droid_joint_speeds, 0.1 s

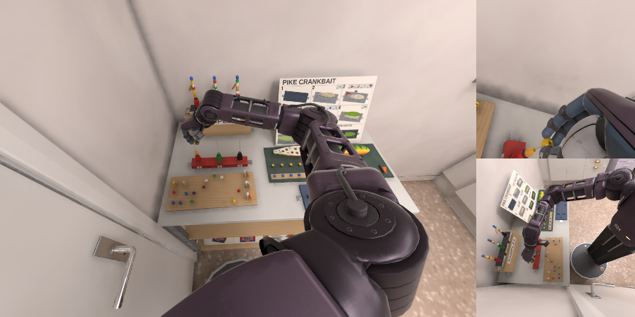R joints 59 48 -65 99 60 -59 17, 550 -148 192, -1 0 -100, 86 51 -1, 6, tips 12 29 104, 20 47 105, 5 47 105, -8 34 52, -18 33 47. Torso joints 806. Base. Head -34 54. Camera 112 -44 668, 49 -33 -81, -56 -83 0

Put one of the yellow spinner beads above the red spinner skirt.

[0.09, -0.20, 0.01, -0.45, 0.13, 0.05, -0.30, 1.00, 0.000, 0.000, 0.000, 0.000, 0.000, 0.000, 0.000, 0.000, 0.000, 0.000, 0.000, 0.000, 0.000, 0.000, 0.000, 0.000, 0.000, 0.000, 0.00, 0.00, 0.00]
